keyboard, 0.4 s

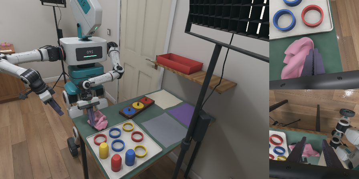R -400 576 733, 30 93 22, -60 0 80, 50. L -218 691 763, 22 93 -31, -80 -1 -60, 2. Base. Camera 723, 4 48 88, 100 -8 0

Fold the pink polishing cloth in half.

L> z40
